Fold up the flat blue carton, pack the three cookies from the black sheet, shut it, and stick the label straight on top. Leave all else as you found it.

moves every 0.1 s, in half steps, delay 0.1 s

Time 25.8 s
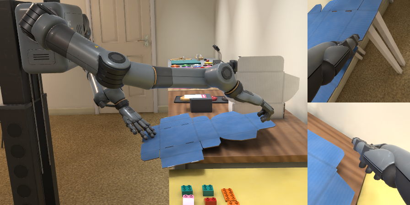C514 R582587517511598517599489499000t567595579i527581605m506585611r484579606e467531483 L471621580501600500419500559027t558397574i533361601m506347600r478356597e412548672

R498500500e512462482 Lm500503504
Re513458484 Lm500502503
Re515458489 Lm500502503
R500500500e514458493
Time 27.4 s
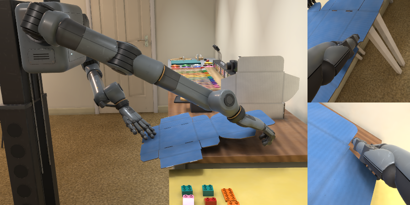C514 R584610517511598517599489499000t567595579i527581605m506585611r484579606e474527502 L471621580500600500419500559026t558397574i533361601m506347602r478356597e412548672

R464508497
R467502500 L500490498
R484498501502500498500 L502476500
L510468502
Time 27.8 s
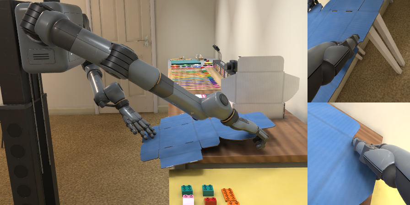C514 R578611516511598517599490499000t567595579i527581605m506585611r484579606e471527488 L471619580500600500419500559026t558397574i533361601m506348602r478356597e413547673

L520466502m500499499
R502500500 L538474502
Ri500500499 L564482498
L578490497
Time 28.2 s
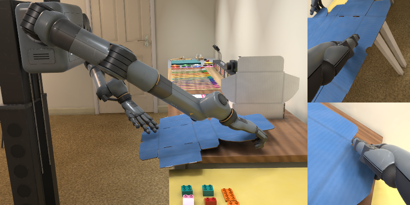C514 R578611517511598517599489499000t567595579i527581605m506585611r484579606e471527488 L475614580500600500419500559026t558397574i533361601m506347602r478356597e417546674

L584492498
L567498499
L543510500
R498498500 L520526500i500497496e514506491
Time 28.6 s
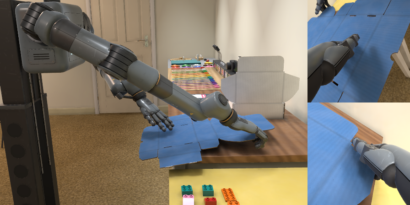C514 R579611517511598517599489499000t567595579i527581604m506585611r484579606e471527488 L492612580499600500419500559026t558397574i533361601m506347601r478356597e428547671

L508538500
Ri500500501 L502542500
L498546502
L497542504i500498497m500503503
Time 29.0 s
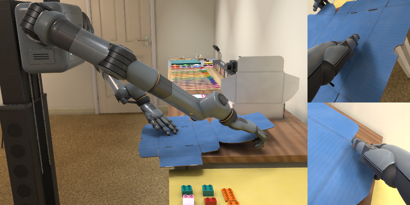C514 R578611517511598517599489499000t567595579i527582605m506585611r484579606e471527488 L495618579502600498419503559029t558397574i533359598m506344598r478356597e428549668

Ri500499500 L497534504i500499498
Lm500504505
Ri500498499 Li500500499
Li500501500
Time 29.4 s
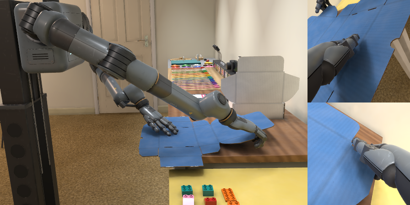C514 R578611517511598517599489499000t567595579i527582605m506585611r484579606e471527488 L495620579506600495419507559031t558397574i533356595m506343595r478354595e425550668

R496490499504500503500e504480480 Li500501499m500505507
R486470499509500508500e503460456 Li500501500m500506508r500502503
R470446498514500511500i500498500e494444427 Li500502500m500507509r500502504
R455428499522498513500 Lm500508511r500503504
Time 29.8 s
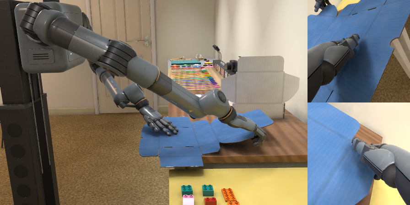C514 R576608517509598520600492498000t567595579i527582605m506585611r484579606e472523484 L495621579506600495420508559032t558397574i534355594m506342595r478354594e425550668

R445422499527498509500 Li500501499m500509511r501505505
R441422500527498505500i500496500 Li500502500m500510512r501506507
R434428501520496500500 Li500502501m500510512r500504504
R427432500509494498500i500497499 Li500502503m500511512r501507508
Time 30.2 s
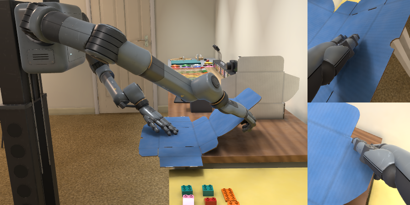C514 R565591517503593537600498497000t567595579i527582605m506585611r484579606e465512465 L495620579507600496419508559031t558397574i534356593m506343597r478355596e425551668

R419442496500486500500 Lm500511513r500503503
R415452495498474500500e453432450 Lm500512513r501507507
R411464494498464500500 L495526505i500501502m500512513r500503502
R409478494496462499500 Li500501502r500502501
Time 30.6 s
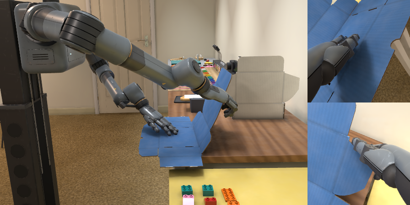C514 R547578517501592540600496507000t567595579i527580605m506585611r484579606e453502451 L496620579507600496419508559030t558397574i533357595m506344598r478356598e425551668

R408490492494462499500 Li500501503m500512513r500502500
R408500492493464496500i500499500 Li500501502m500513513
R412512493491464496500 Li500501503r501505503
R416524493487466493500i500500499e468472487 Li500501502m500514514r500504502
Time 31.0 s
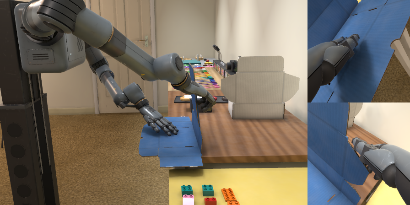C514 R524575515493594534593494537000t567595579i527580604m506585611r484579606e442488444 L496620579507600496420508559030t558397574i533357596m506344598r478356596e425551668

R422532494487466491500i500500499 Lm500517516r500500499
R424542495487466491500i500500499 Lr500499499
R429550496487468491500i500500501 Li499504504r500502503
R433560497489472492500 Li499504505m500516516
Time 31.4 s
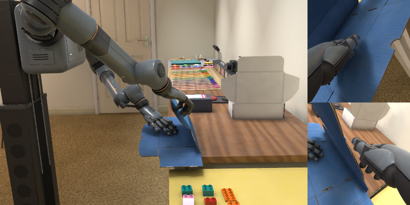C514 R509580514492597524582493557000t567595579i527581604m506585611r484579606e437486442 L496620579507600495420508559030t558397574i533356595m506344598r478356595e425551668

R445558497491478492500 Li500503504r500503504
R462550498495486495500 Li500502502m500517517r500500501
R488522500500496500500 Li499504504
R516490501503504505500 Li499505505m500518517r500501502
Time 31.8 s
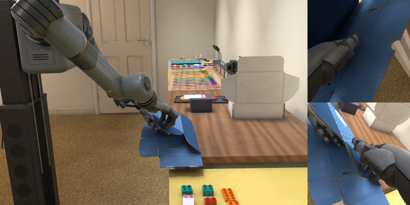C514 R496592513495599516571493570000t567595579i527581605m506585611r484579606e432492439 L496620579507600495420508559030t558397574i533357596m506345598r478356596e425551668

R544462503505514507500 Li500501501m500518518r500502503
R564444505506522509500 Li500501500m500519518r500502503
R576442505510528512500 Li500500499m500519518r500503503
R578452506512532513500 Li500500499m500520518r500502502
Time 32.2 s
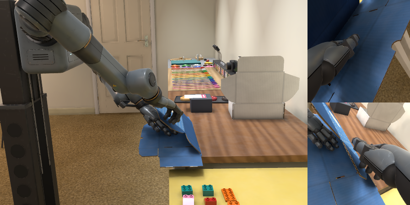C514 R504585513492598520577493563000t567595579i527580605m506585611r484579606e435487441 L496620579507600495420508559029t558397574i533358598m506346600r478357598e425551668

R582464506512534511500 L493528507511498516500i500500498
R587474505513534509500 Li500500498m500520518
R593484506513534507500 Li500500498
R595492507511534506500 Li500500497m500521519
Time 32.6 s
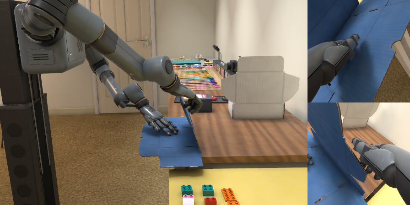C514 R521576515491595531591495542000t567595579i527581605m506585611r484579606e442487444 L496620579507600495419508559028t558397574i533358598m506346600r478357598e425551668

R595504505507534505500i500501500 Li500499496
R595514503505536503500 Li500501498r500501501
R584524480505534503500 Li500499498
R566532448504530503500e518526514 Li500499500m500522520
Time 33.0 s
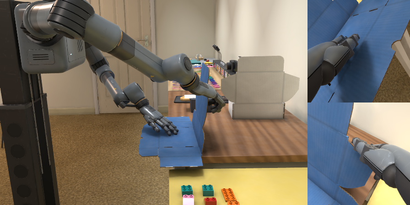C514 R543576516497592540599498514000t567595579i527581605m506585611r484579606e452498450 L496620579507600496419508559029t558397574i533358595m506345599r478357598e425551668

R548530434504522503500e505514505 Lm500523520
R533526439504516503500e504510503 Li500500502
R520518459502510502500e498506500 Li500501503m500524521
R512506482 Li500501502
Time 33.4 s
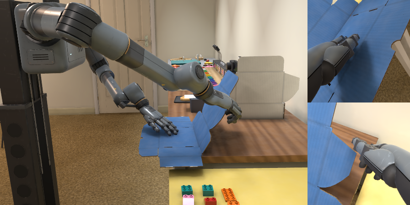C514 R551581505500590543600500500000t567595579i527581605m506585611r484579606e453500451 L496620579507600496419508559029t558397574i533357595m506346600r478357598e425551668

R505504497 Li500501501m500524521
Li500501501
Li500500499m500525521
Li500501500
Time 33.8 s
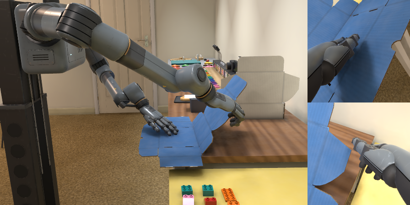C514 R552582503501590543600500498000t567595579i527581605m506585611r484579606e453500451 L496620579507600496419508559029t558397574i533357596m506346600r478357598e425551668

hold
R506506501 Lm500526521
hold
Li500500501m500526521r500500501
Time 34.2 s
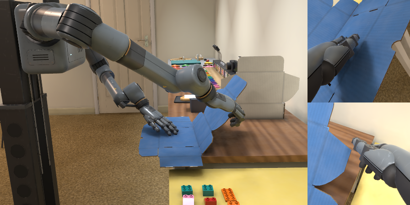C514 R552582503501591543600500498000t567595579i527581605m506585611r484579606e453500451 L496620579507600496419508559028t558397574i533358596m506346600r478357598e425551668

hold
R504502501 Lm500526521r500499500
hold
Rt505494503i500501504 Lr500499499
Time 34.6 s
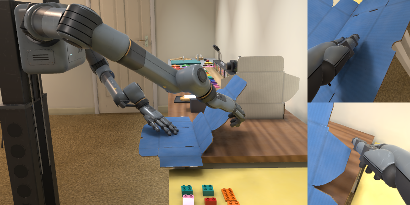C514 R552582503501591542600500498000t567595579i527581605m506585611r484579606e454500451 L496620579507600495419509559028t558397574i533358597m506347601r478356598e425551668

Rt512469520i500508514m500504504r500502503 Lr500501500
Rt500437537i501518518m500510509r499510510 L492530509r500499499
Rt466414541i502524512m500517512r499516513
Rt446421525i501514505m500516509r498520511 Li500500499m500527522
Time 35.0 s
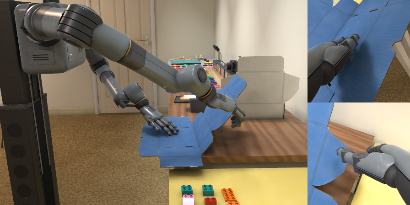C514 R552582503501591542600500498023t576554607i528596622m506592618r484586613e454500451 L496620579507600495419509559028t558397574i533358597m506347601r478356597e425551668

Rt450449507r499517506
Rt475475497i500499500m500505501
Rt487490497
Rr500501500 Li500500501
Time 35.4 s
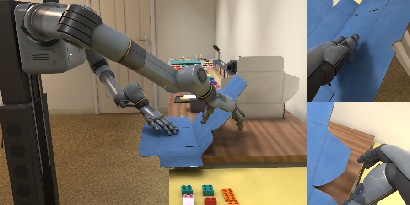C514 R552582503501591542600500498096t521488622i529605623m506607624r482607621e454500451 L496620579507600495419509559028t558397574i533358596m506346600r478355597e425551668

Ri500501500
hold
R500506498t500503501i500498501m500498500r500498500 Lm500528522
R491518496497500505500t500504502i500495502
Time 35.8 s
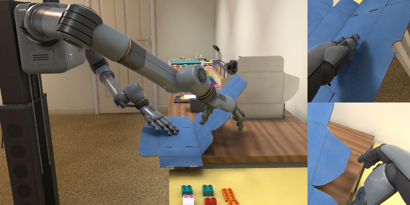C514 R552582503501591542600500498096t517487622i529607623m506607624r482607621e454500451 L496620579507600495419509559029t558397574i533357597m506346600r478355597e425551668

R481530494494500511500t500502501i500498501m500497500r500498500 Lm500528523
R477536493491500513500t500502500r500497500
R475540495491500513500t500509502i500496501m500496500r501494500e502496502
R475542495491500513500t500502500i500496500r500499500 Lm500529523
